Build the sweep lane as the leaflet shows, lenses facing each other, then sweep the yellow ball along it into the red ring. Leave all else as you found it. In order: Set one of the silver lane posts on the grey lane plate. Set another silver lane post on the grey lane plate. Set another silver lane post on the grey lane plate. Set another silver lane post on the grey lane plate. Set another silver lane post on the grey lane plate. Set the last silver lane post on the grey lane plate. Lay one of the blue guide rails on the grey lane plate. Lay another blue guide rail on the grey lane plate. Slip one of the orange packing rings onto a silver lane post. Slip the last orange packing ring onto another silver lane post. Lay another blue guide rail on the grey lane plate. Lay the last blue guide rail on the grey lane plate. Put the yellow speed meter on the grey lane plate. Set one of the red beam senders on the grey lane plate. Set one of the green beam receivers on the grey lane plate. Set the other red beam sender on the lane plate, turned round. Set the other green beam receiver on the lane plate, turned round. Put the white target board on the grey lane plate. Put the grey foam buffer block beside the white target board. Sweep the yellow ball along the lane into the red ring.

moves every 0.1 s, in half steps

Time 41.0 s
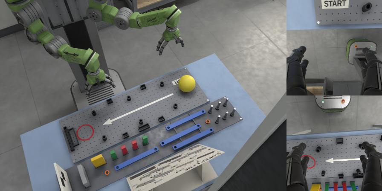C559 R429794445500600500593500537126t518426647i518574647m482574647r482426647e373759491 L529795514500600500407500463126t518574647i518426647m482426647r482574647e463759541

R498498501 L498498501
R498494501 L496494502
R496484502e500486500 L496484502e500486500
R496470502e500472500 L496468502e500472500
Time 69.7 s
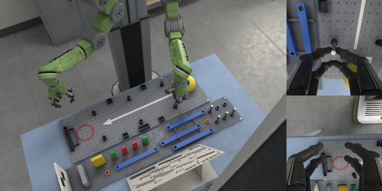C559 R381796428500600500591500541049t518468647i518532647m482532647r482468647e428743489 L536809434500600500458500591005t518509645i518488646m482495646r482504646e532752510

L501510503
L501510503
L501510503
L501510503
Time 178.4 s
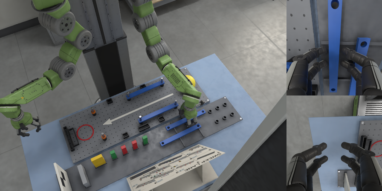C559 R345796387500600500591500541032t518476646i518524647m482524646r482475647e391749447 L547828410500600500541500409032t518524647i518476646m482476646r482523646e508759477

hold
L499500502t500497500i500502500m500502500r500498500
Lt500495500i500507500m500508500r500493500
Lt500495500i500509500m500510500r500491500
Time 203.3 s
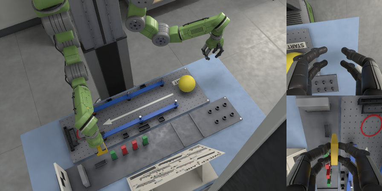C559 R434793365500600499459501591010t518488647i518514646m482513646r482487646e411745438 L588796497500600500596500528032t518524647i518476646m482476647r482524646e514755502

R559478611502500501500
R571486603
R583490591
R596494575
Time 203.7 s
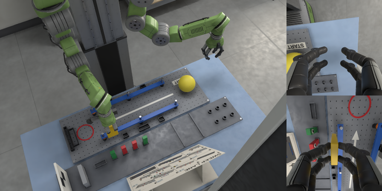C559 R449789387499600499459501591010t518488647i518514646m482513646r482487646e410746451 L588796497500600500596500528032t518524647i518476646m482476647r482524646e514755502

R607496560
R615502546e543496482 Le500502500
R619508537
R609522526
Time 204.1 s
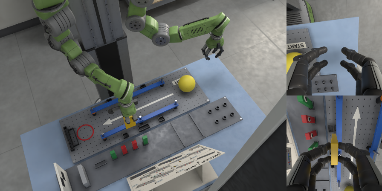C559 R473790397499600500459500591010t518488647i518514646m482513646r482487646e419746448 L588796497500600500596500528032t518524647i518476646m482476647r482524646e514755502

R592532518
R558542512
R524542506
R503526503
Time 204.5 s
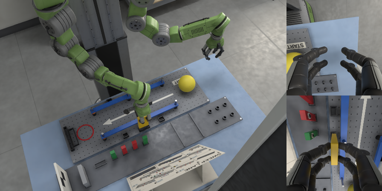C559 R487797400498600500458499591010t518488647i518514646m482513646r482487646e426749445 L588797497500600500596500528032t518524647i518476646m482476647r482524646e514755502

R497506501
hold
hold
R500500500
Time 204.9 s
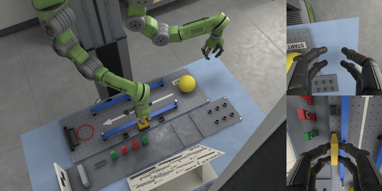C559 R487800400500600500459500591010t518488647i518514646m482513646r482487646e426750446 L588796497500600500596500528032t518524647i518476646m482476647r482524646e514755502

R498504499500496500500
R497506501500494500500
R497506501
R497504501
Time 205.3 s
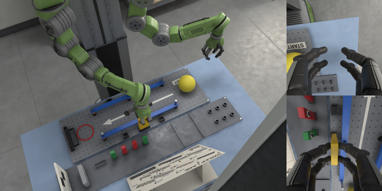C559 R487801400499600500456500590010t518488647i518514646m482513646r482487646e426750446 L588796497500600500596500528032t518524647i518476646m482476647r482524646e514755502

R497504501
R497506501
R497508501 L497498501
R497508501
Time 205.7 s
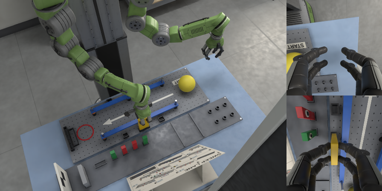C559 R487802400499600500456500590010t518488647i518514646m482513646r482487646e426751446 L588796497500600500596500528032t518524647i518476646m482476647r482524646e514755502

R497510501
R497510501
R497510501
R497508501
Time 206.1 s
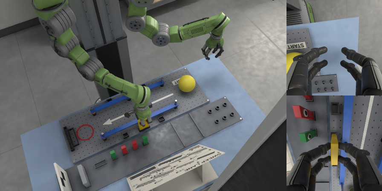C559 R487805400499600500456500590010t518488647i518514646m482513646r482487646e426751446 L588796497500600500596500528032t518524647i518476646m482476647r482524646e514755502

R497508501
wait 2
Rt500516492i500477489m500477489r500521490
Rt500506498i500491497m500491497r500508497
Rt500499500i500501500m500501500r500499500
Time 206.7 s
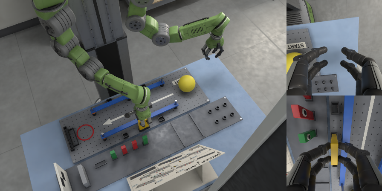C559 R487806400499600500456500590011t518487647i518514646m482513647r482486646e426752446 L588796497500600500596500528032t518524647i518476646m482476647r482524646e514755502

Rt500499500r500499500
Rt500499500i500502500m500502500r500499500
Rt500498500i500502500m500502500r500498500
Rt500494500i500505500m500505500r500495500
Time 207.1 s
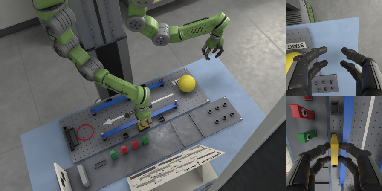C559 R487806400499600500456500590017t518485647i518517647m482516647r482483646e426752446 L588796497500600500596500528032t518524647i518476646m482476647r482524646e514755502

Ri500505500m500505500r500494500
Ri500503500r500496500
Rr500499501
hold
Rr500501500
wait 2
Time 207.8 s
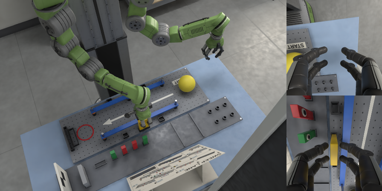C559 R487806400499600500456500590025t518480647i518521647m482520647r482480647e426752446 L588796497500600500596500528032t518524647i518476646m482476647r482524646e514755502

R497474501t500496500i500504500m500504500r500496500
R495448498500502500500
R486446483500518500500
R474462465500534500500
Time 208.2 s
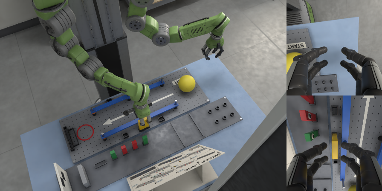C559 R486798398500600500461500592032t518476647i518524647m482524647r482476647e426749445 L588796497500600500596500528032t518524647i518476646m482476647r482524646e514755502

R464476447500554500500
R458490440500568500500
R458498440500574500500
R463502445500576500500
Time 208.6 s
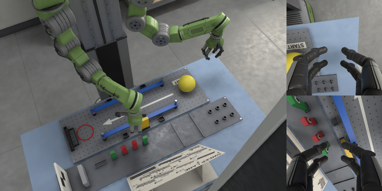C559 R478795386500600500506500600033t518476647i518525647m482524647r482476647e425749440 L588796497500600500596500528032t518524647i518476646m482476647r482524646e514755502

R464504447500576500500
R463504449499574502500
R463506449497574501500
R462510446498574499500
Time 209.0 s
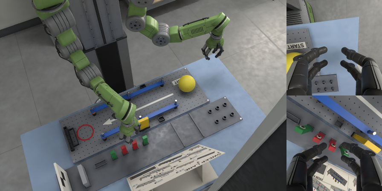C559 R472796376500600501553500585033t518476647i518525647m482524647r482476647e425750434 L588796497500600500596500528032t518524647i518476646m482476647r482524646e514755502

R458520440500574500500
R458528440500568500500
R469538456498548499500
R483540479498524499500
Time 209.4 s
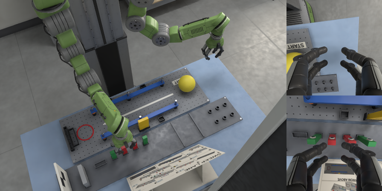C559 R464803363500600501589500545033t518476647i518525647m482524647r482476647e424752428 L588796497500600500596500528032t518524647i518476646m482476647r482524646e514755502

R493526495497508501500
hold
R498498504498500499500
hold
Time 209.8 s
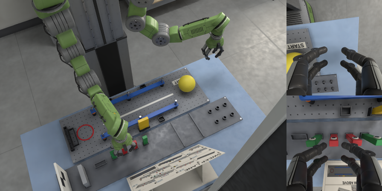C559 R463806362500600500591500541033t518476647i518525647m482524647r482476647e424753428 L588796497500600500596500528032t518524647i518476646m482476647r482524646e514755502

R497500501
R498512499
R498524499
R498528499
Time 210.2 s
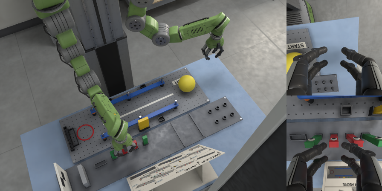C559 R463809362500600500591500542033t518476647i518525647m482524647r482476647e424754428 L588796497500600500596500528032t518524647i518476646m482476647r482524646e514755502

R499526502
R498516504
hold
hold
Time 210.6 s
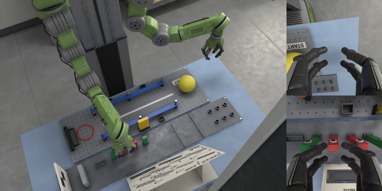C559 R463813362500600500591500542033t518476647i518525647m482524647r482476647e424755428 L588796497500600500596500528032t518524647i518476646m482476647r482524646e514755502

Rt500504500i500497500m500496500r500503500
Rt500506500i500495500m500494500r500505500
Rt500506500i500495500r500505500
Rt500506500i500495500m500494500r500505500
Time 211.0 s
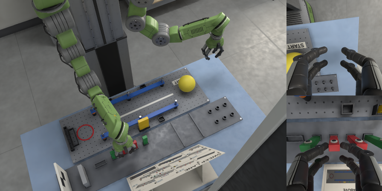C559 R463813362500600500591500542024t518481647i518521647m482520647r482480647e424755428 L588796497500600500596500528032t518524647i518476646m482476647r482524646e514755502

Rt500506500i500495500m500494500r500505500
Rt500501500i500499500m500494500r500505500
R497500501t500500499m500494500r500505500
Rm500494500r500505500
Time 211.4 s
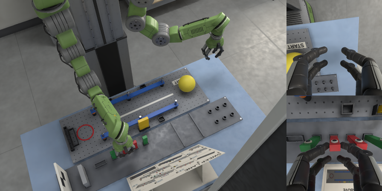C559 R463812362500600500591500542022t518482647i518520647m482513647r482485647e424755428 L588796497500600500596500528032t518524647i518476646m482476647r482524646e514755502

Rm500494500r500505500
Rm500494500r500505500
Rm500495500r500505500
Rr500506500
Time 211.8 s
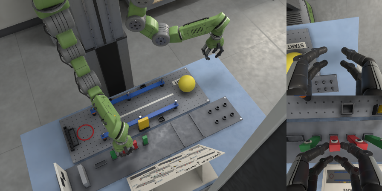C559 R463813362500600500591500542022t518482647i518520647m482506647r482491647e424755428 L588796497500600500596500528032t518524647i518476646m482476647r482524646e514755502

Rt500504499i500493498m500494497r500505498
Rt500513495i500481493m500482490r500516491
Rt500521490i500470486m500472482r500526483
Rt500523489i500468484m500469480r500529481
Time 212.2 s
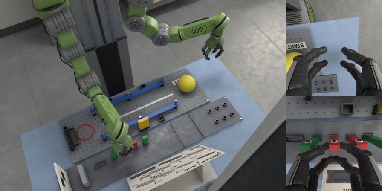C559 R463813362500600500591500542018t518484646i518518646m482504646r482494646e424755428 L588796497500600500596500528032t518524647i518476646m482476647r482524646e514755502

Rr500529482
hold
hold
R497482501
R497466503
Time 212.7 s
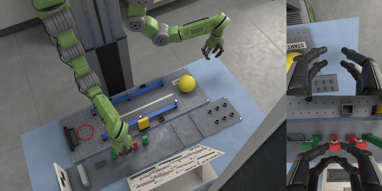C559 R463811362500600500591500542018t518484646i518518646m482504646r482494645e424755428 L588796497500600500596500528032t518524647i518476646m482476647r482524646e514755502

R497460516
R499464537
R501466564
R499470587
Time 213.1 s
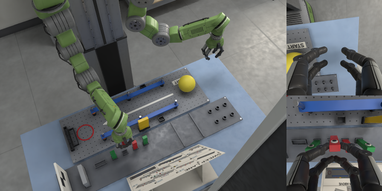C559 R463803371500600499591500542018t518484646i518518646m482504646r482494645e422755434 L588796497500600500596500528032t518524647i518476646m482476647r482524646e514755502

R498482589
R500496576
R499514548
R499526522
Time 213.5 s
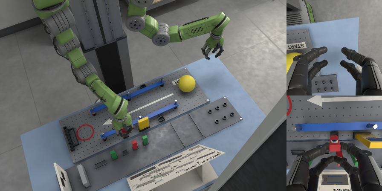C559 R463803385500600499591500542018t518484646i518518646m482504646r482494645e417758444 L588796497500600500596500528032t518524647i518476646m482476647r482524646e514755502

R498520505
hold
hold
hold
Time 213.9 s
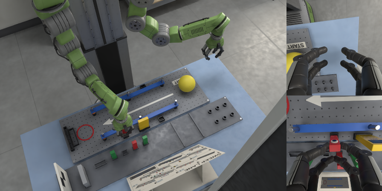C559 R463805385500600500591500542018t518484646i518518646m482504646r482494645e417759445 L588796497500600500596500528032t518524647i518476646m482476647r482524646e514755502

hold
hold
R498502499502500496500
R496502498501500494500
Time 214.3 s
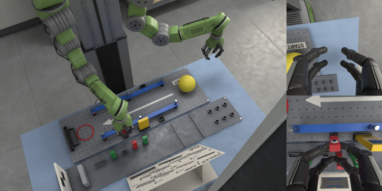C559 R463805385501600501591499542018t518484646i518518646m482504646r482494645e417759445 L588796497500600500596500528032t518524647i518476646m482476647r482524646e514755502

R494500499
R495500502501500498500
hold
hold
hold
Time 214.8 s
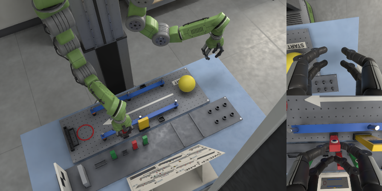C559 R463806385503600501591497541018t518484646i518518646m482504646r482494645e416759445 L588796497500600500596500528032t518524647i518476646m482476647r482524646e514755502

R498500499
R498502499
R498504499
R497504501
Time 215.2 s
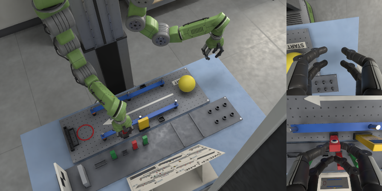C559 R463806385503600501591497542018t518484646i518518646m482504646r482494645e416759445 L588796497500600500596500528032t518524647i518476646m482476647r482524646e514755502

R497506501
R497506501
R497508501
R497510501498498499500
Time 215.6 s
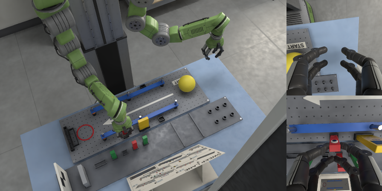C559 R463808385503600501591497542018t518484646i518518646m482504646r482494645e416760445 L588796497500600500596500528032t518524647i518476646m482476647r482524646e514755502

R499510502
R497510503
R497510501
R497510501
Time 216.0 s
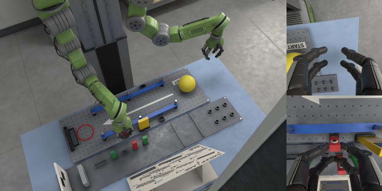C559 R463811385503600500591497542018t518484646i518518646m482504646r482494645e416761446 L588796497500600500596500528032t518524647i518476646m482476647r482524646e514755502

R497508501
R497504501
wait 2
Rt500512495i500481493m500482491r500517492
Rt500501500i500498500m500498500r500502500
Rt500499500i500501500m500501500r500499500
Rt500499500i500501500
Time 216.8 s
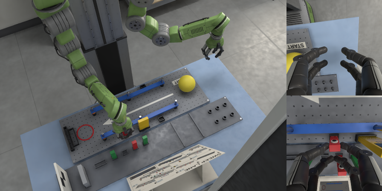C559 R463811385503600500591497542022t518482647i518520647m482506647r482492646e416761446 L588796497500600500596500528032t518524647i518476646m482476647r482524646e514755502

Rt500499500i500502500m500501499r500499499
Rt500498499m500502499r500498499
Rt500492500i500508500m500511500r500488500
Rt500491500m500517501r500486501
Rt500495501i500504500m500515501r500488501
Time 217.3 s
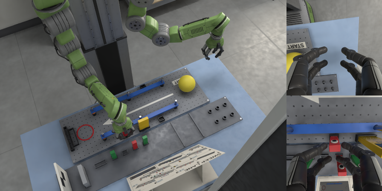C559 R463812385503600500591497542035t518475646i518526647m482515646r482483646e415761446 L588796497500600500596500528032t518524647i518476646m482476647r482524646e514755502

Rt500501500i500499499
Ri500497500r500497500
Ri500497500
hold
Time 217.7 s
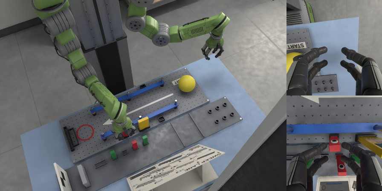C559 R463811385503600500591497542033t518476646i518525647m482524647r482477647e415761446 L588796497500600500596500528032t518524647i518476646m482476647r482524646e514755502

hold
R497476501
R500454500t500499500m500501500r500499500
R518454495i500501500
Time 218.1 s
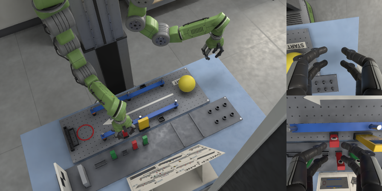C559 R463806384503600500591497542032t518476646i518524647m482524647r482476647e416760445 L588796497500600500596500528032t518524647i518476646m482476647r482524646e514755502

R539468486502500501500
R569478471501500503500
R591488461500502504500e537486466 Le497490501
R596498461
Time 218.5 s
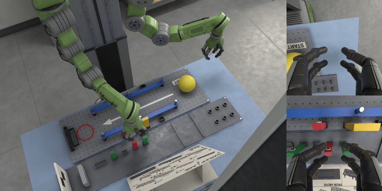C559 R479802378501600500591499541034t518475646i518525647m482524647r482476647e426755436 L588796497500600500596500528032t518524647i518476646m482476647r482524646e514755502

R587504466501500503500
R557514479
R526524491
R503518499
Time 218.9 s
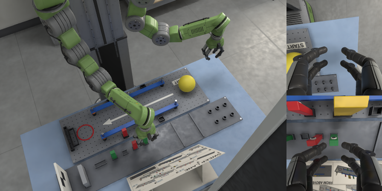C559 R490806374499600501591500542034t518475646i518525647m482525647r482476647e436751429 L588797497500600500596500528032t518524647i518476646m482476647r482524646e514754502

hold
hold
hold
R500500500
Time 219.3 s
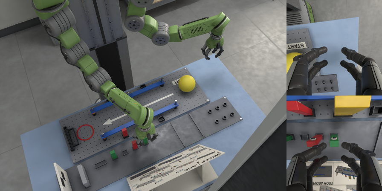C559 R490806374500600500591500542034t518475646i518525647m482525647r482476647e436751429 L588796497500600500596500528032t518524647i518476646m482476647r482524646e514754502

hold
R497506501
R497518501
R497528501
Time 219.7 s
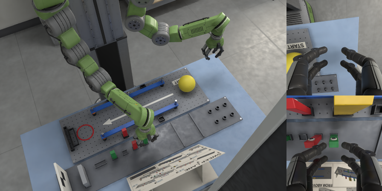C559 R490809374500600500591500542034t518475646i518525647m482525647r482476647e436752429 L588796497500600500596500528032t518524647i518476646m482476647r482524646e514754502

R497528501
R497522501
hold
hold
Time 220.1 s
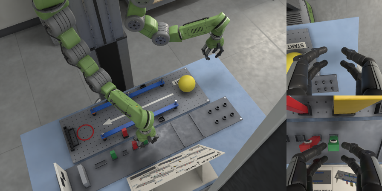C559 R490813374500600500591500542034t518475646i518525647m482525647r482476647e436752429 L588796497500600500596500528032t518524647i518476646m482476647r482524646e514754502

hold
Rt500505500i500494500m500494500r500505500
hold
Rt500505500i500494500m500494500r500505500
Rt500505500i500494500m500494500r500505500
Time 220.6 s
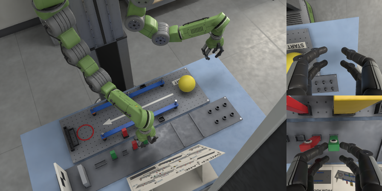C559 R490813374500600500591500542024t518480646i518520647m482519647r482480647e436753429 L588796497500600500596500528032t518524647i518476646m482476647r482524646e514754502

Rt500505500i500494500m500494500r500505500
Rt500499500i500499500m500494500r500505500
Rt500499500m500494500r500505500
Rm500494500r500505500
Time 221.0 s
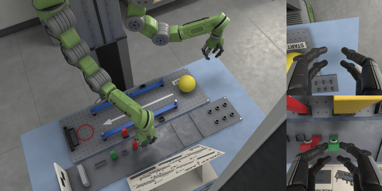C559 R490813374500600500591500542023t518480647i518518647m482512647r482486647e436753429 L588796497500600500596500528032t518524647i518476646m482476647r482524646e514754502

Rm500494499r500505500
Rm500494499r500505500
Rm500495500r500505500
Rr500505500
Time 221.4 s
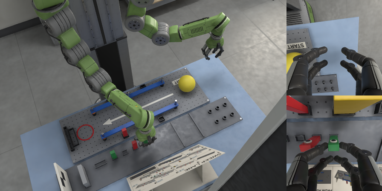C559 R490813374500600500591500542023t518480647i518518647m482506647r482491647e436753429 L588796497500600500596500528032t518524647i518476646m482476647r482524646e514754502

Rt500505498i500492497m500495497r500506497
Rt500514495i500480492m500483491r500517491
Rt500522491i500470485m500473483r500527483
Rt500524489i500468483m500471480r500529481
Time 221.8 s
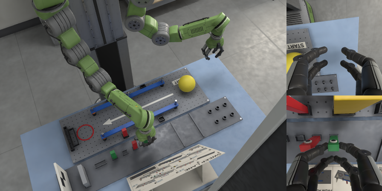C559 R490813374500600500591500542018t518482646i518516646m482504646r482494646e436753429 L588796497500600500596500528032t518524647i518476646m482476647r482524646e514754502

Ri500468483m500471481
Rr500529482
Ri500467483
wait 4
R496498500
